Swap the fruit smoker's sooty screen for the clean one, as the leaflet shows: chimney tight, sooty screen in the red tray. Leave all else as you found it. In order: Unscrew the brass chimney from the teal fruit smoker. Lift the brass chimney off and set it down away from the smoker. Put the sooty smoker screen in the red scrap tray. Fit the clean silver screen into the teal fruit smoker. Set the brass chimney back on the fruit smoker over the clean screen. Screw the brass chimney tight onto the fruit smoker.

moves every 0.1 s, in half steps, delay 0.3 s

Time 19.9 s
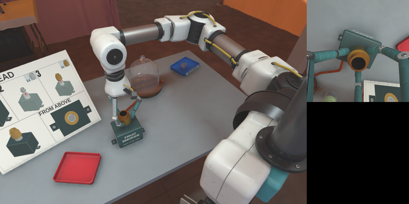C545 R466640370500600500405500469045t500472698i526514700m475515700e538577422

R498498496500508500500i500501500m499500500
R498498496500546500500
R498498496500592500500
R500498496500628498500
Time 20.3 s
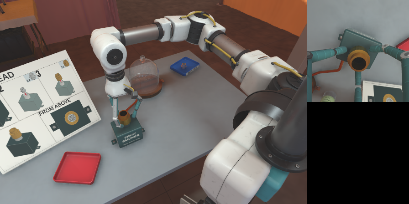C545 R466640370500600500405500469058t500465699i532518700m469518700e538577421

R500498496500644498500e504486500
R500498498500650500500
R500498498502650500500
R500496496502650500500
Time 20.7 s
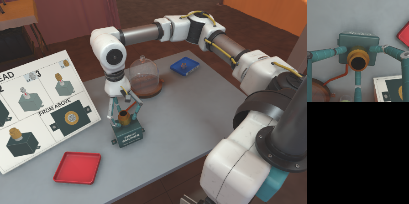C545 R466640370500600500401500517058t500465699i531518700m469518700e538576421

R500496496500650500500
R498498496500650500500
R500498498500652500500e508486503
R500498498500652500500
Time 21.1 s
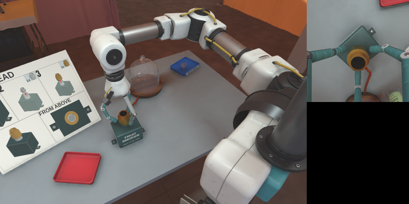C545 R466640370500600500446500584058t500465699i531518700m469518700e538573421

R500498496500652500500
R500498496500650500500
R500498496500650500500e504482498
R498498496502650500500
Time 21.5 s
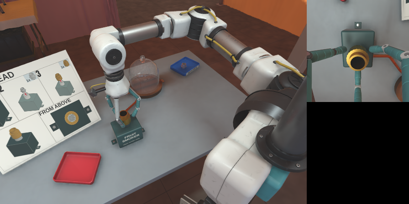C545 R466640370500600500527500596058t500465699i531518700m469518700e538571421

R498498496502650500500
R500498496502650500500
R500498498500650500500
R500498498500652500500e506482499
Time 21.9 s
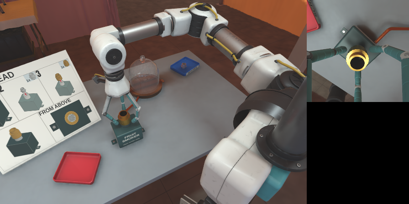C545 R466640369500600500589500545058t500465699i531518700m469518700e538568420

R500498496500652500500
R500496496500652500500
R500496496500650500500
R500496496500650500500e505472494
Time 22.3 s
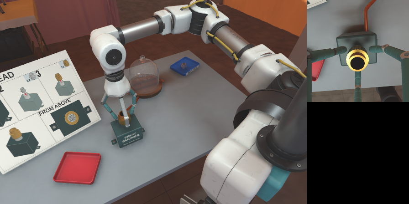C545 R466640370500600500593500464058t500465699i531518700m469518700e539565420

R500498498500650500500
R498498496500650500500
R500498496500650500500t500503500i497499500m503498500
R500498496500650500500t500505500i495498500m505497500
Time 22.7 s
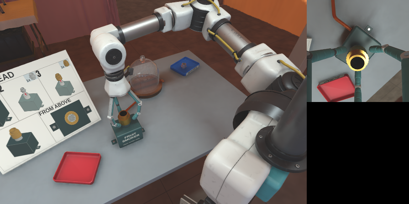C545 R466640369500600500525500403058t500465699i531518700m469518700e539560419

R500498498500644500500t500505500i495497500
R500498496500604500500t500505500i496497500m505497500
R498498498500558500500t500505500i496497500m505497500
Rt500505500i495497500m505497500
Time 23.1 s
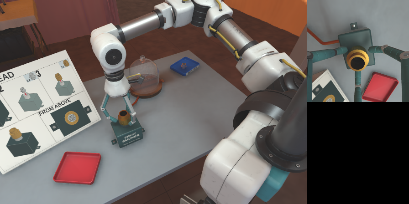C545 R466640369500600500454500411050t500469699i527516700m473516700e540556418

R500498496500498500500t500499500m500499500
R500498496500454500500t500506498i492496497m508494497
R500498496500408500500t500517495i479488493m521487493
R500498498500372500500t500528491i469481487m534481486
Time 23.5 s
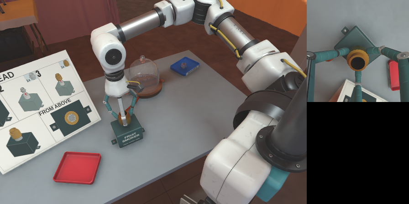C545 R466640369500600500426500432043t500472700i524514700m476515700e540555417

R500498498500356500500t500529490i468480486m537481485e499526508
R500498496502352500500
R500496496502350500500t500527491i468479486
R500496496502350500500
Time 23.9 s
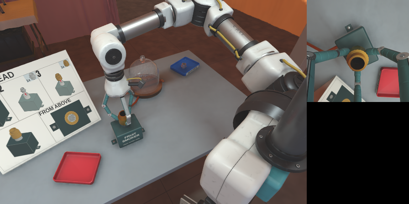C545 R466640369500600500466500406039t500474699i522513699m477513699e540559419

R500496496500350500500m535480485
R500496496500350500500
R500496496500348500500e500516504
R501496494502348500500
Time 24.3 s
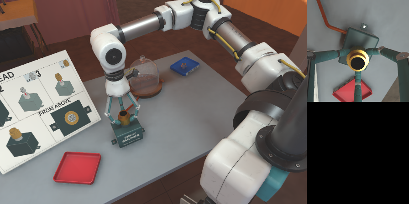C545 R466640370500600500547500412039t500474698i522513699m477513699e539563420

R501496494502348500500
R501494494500350500500
R500494496500350500500
R500494496500350500500
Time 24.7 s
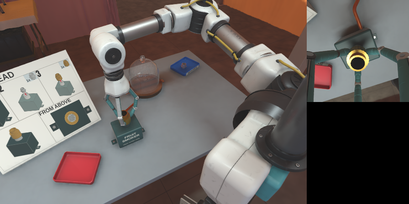C545 R466640370500600500597500476039t500474698i522513699m478513699e538565420

R502494496500348502500
R502494496500348502500
R502494496498348500500
R500494496500350500500e502512502
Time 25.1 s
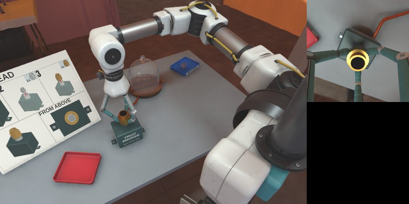C545 R466640369501600500583499555039t500474698i522513699m478514699e538569420

R500494496500350500500
R500492496500350500500
R502492496500350500500
R500492496500350500500
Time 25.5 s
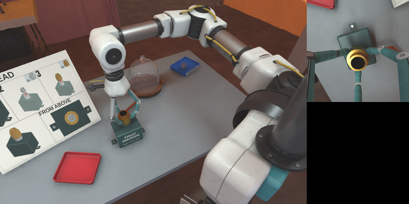C545 R466640369500600500514500599039t500474698i523513699m478514699e538571421

R500492496500350500500
R500492496500348498500
R500492496500348498500e498506500
R500492496500348498500
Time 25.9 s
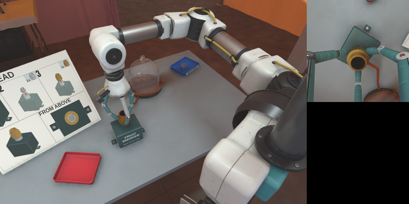C545 R466640369500600500436500577039t500474698i522513699m478514699e538574421

R500492496500358500500
R500492496500396500500
hold
R500492496
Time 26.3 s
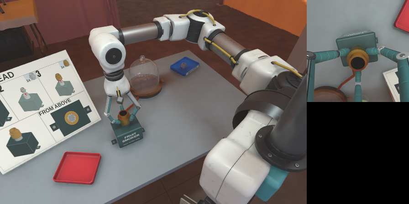C545 R466639369500600500400500504039t500474698i522513699m478514699e537575421

hold
R500492496500498500500
hold
hold
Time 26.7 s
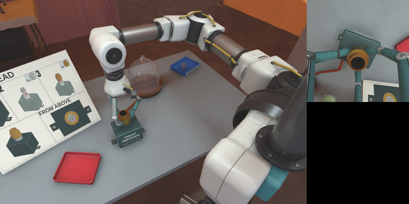C545 R466639369500600500405500470039t500474698i522513699m478514699e537576421

hold
R500494496t500514496i483489494m518489494
R500496496502508500500t500501500i500500501m500500501
R500498496500546498500t500499500i501500500m499500500
R500498496500592498500t500499500i501501500m499501500
R500500496500628498500t500499499i501501499m499500499
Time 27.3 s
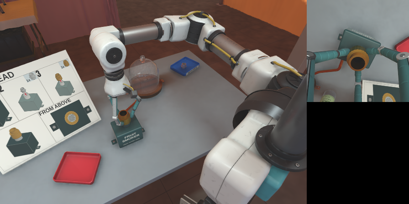C545 R466639369500600500405500470040t500473699i523513699m477514700e537576421

R500498498500644500500t500498500i502501500m498500500e504488500
R500498498502648500500t500493500i506504500m493503499
R500498498500650500500t500492501m493502499
R500500498500650500500t500495501m496502500
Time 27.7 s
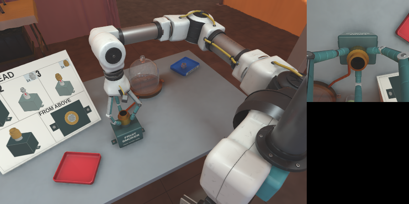C545 R466639369500600500407500537047t500471699i526514699m474516700e537575421

R500500498500652500500
R500498496500652500500t500501500e506484503
R500498496500652500500
R500498496500650500500
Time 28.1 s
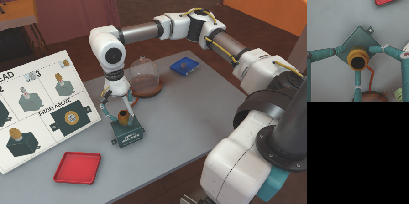C545 R466639369500600500455500589059t500464700i530517699m469518700e538573421

R500498498500650500500
R500498498500650500500
R500498496502650500500
R500500496502650500500e504480498
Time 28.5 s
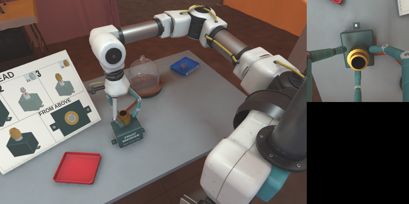C545 R466639369500600500537500593058t500465699i530518699m469518700e538571421

R500498496500650500500
R498498498500652500500
R500498498500652500500
R500498498500652500500
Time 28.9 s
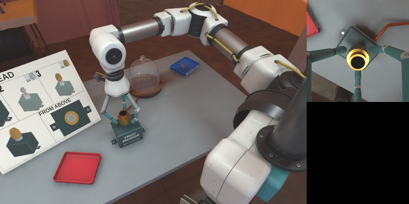C545 R466640369500600500593500536058t500465699i530518699m469518700e538568420

R500498496500650500500e504478496
R500498496500650500500
R500498496500650500500
R498498496500650500500
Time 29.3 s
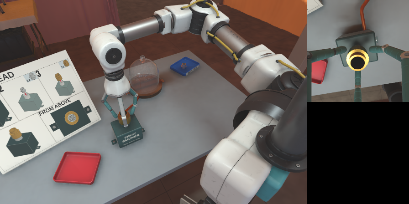C545 R466640369500600500589500454058t500465699i530518699m469518700e539565420

R498498496500650500500
R500498498500650500500
R500498498500652500500e503472492
R500500498500652500500
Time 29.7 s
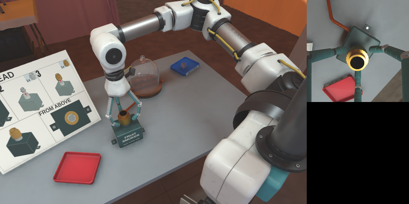C545 R466640369500600500515500401058t500465699i530518699m469518700e539561419

R500498498500644500500
R500498496500604500500
R500498496500558500500
hold
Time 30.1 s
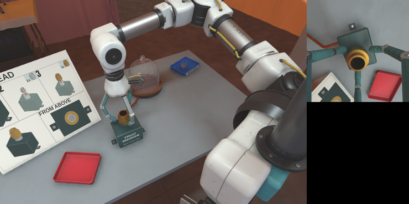C545 R466640369500600500445500416058t500465699i530518699m469518700e540557418

Rt500502500i498499500m503498500
Rt500505500i496498500m505497500
hold
Rt500505500i496497500m505497500
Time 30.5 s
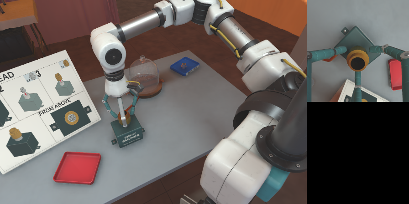C545 R466640369500600500426500433057t500465699i530517699m469518700e540555417

Rt500505500i496497500m505497500
Rt500505500i496497500m505497500
Rt500499500i496498500m500500499
Rt500505499i493496499m508496498
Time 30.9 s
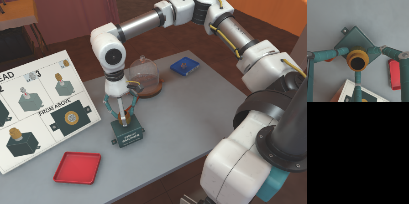C545 R466640369500600500426500433045t500471699i525514699m475515700e540555417

Rt500516496i481489494m521488493
Rt500527491i469482487m533481487
R500498498500492500500t500528490i466480485m536479485
R500498496500454500500
R498496496500408500500
R498496496500372500500m536479485
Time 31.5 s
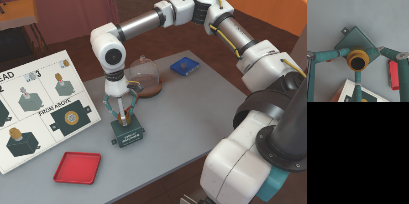C545 R466640369500600500426500432040t500474698i522513699m476514699e540555418

R498496496500356500500
R500496496500352500500
R500496496500350500500e499522506
R500496496502350500500
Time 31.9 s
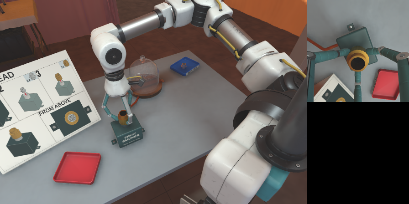C545 R466640369500600500476500403040t500474698i522513699m476513699e539559419

R500494496502350500500
R501494494500348500500
R501494494500348500500
R501494494500348500500
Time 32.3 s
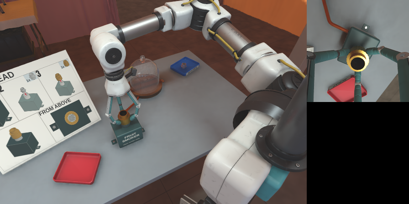C545 R466640370500600500555500417040t500474698i523513699m477513699e539563419

R500494496500350500500
R500496496500350500500e502516504
R500496496500350500500
R500496496500350500500t500526492i465482485m533478485
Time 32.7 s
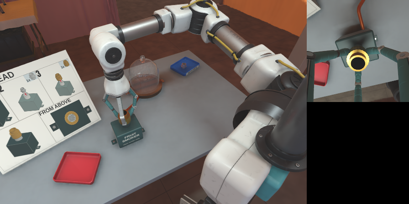C545 R466639369500600500599500486040t500474698i523512699m478514699e538567420

R500496496500350500500
R500498498500350500500
R500498498500348500500
R500498498500348500500e502514504
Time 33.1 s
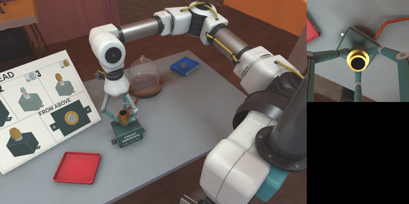C545 R466639369500600500570500571040t500474698i523513699m477514699e538569420

R500496496500348500500
R500496496500350500500
R500496496500350500500
R500496498500350500500
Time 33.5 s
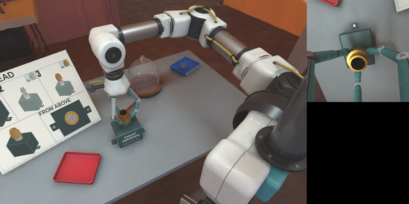C545 R466639369500600500504500600040t500474698i522513699m477514699e538572421

R500496498500350500500
R500496496500350500500
R500496496500350500500e502510502
R500496496500348500500
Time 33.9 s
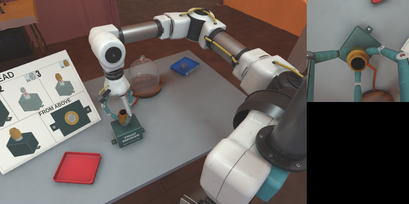C545 R466639369500600500422500562040t500474698i522513699m477514699e537574421

R500496498500356500500
R500498498500396500500
R500498498500442500500
hold
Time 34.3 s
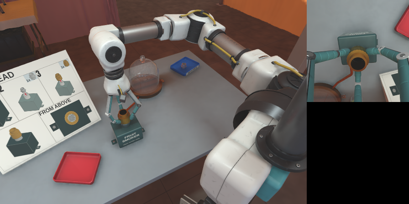C545 R466638369500600500400500494040t500474698i522513699m477514699e537576421

hold
hold
hold
R498476496
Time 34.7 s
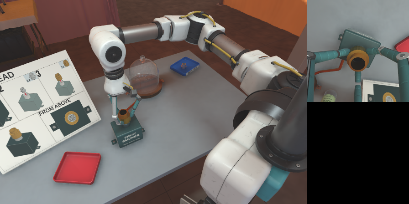C545 R466638369500600500405500469040t500474698i522513699m477514699e537576421

R500456496
R512434501502504500500
R531430507502510500500t500525492i467479485m535479485
R564450521500516500500
R593480534500518500500e594494540
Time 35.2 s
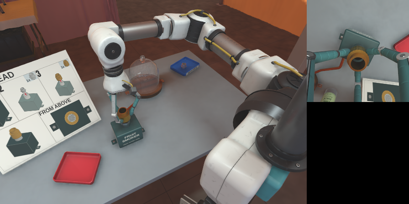C545 R466633369500600500405500470039t500475698i522514699m476513699e537574421

R610516540500518500500e612512546
R614540542500518500500
R603566537500518498500
R591584532500518498500
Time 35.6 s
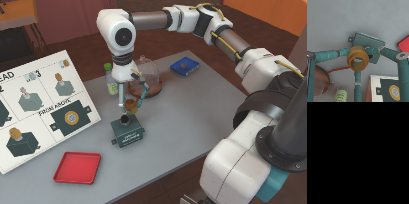C545 R479628374500600500402500478039t500474698i522513699m477513699e549571426

R580598526500518498500
R572606524500520498500
R562608521500520498500m535480485
R552606518500518500500
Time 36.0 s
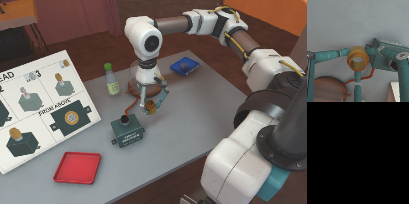C545 R494641381500600500401500488039t500474698i522513699m477513699e566579431

R535592510500518500500e550540501
R518572504500516500500
R506550499500512500500
R500536498
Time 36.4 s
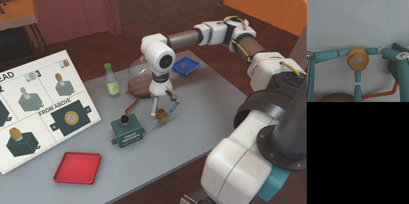C545 R504658384500600500400500499039t500474698i522513699m477513699e577588432

R500530498
R500524496
R500516496
hold
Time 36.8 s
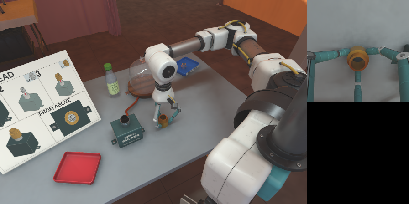C545 R505667384500600500400500504039t500474698i522513699m477513699e579591432

hold
hold
R500504498t500513497i482489494m518489494
R500498498t500499500i499500500m500500501
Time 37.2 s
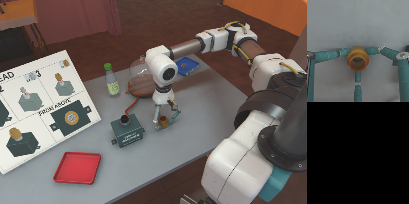C545 R504667384500600500400500504039t500474698i523512699m478514699e579591432

R500496498i500501500m499500500
Rt500499500i501501500m499501500
Rt500499500i501501500m499501500
R500494498i500499500m500500499
R500472498t500495500i504502500m496502500
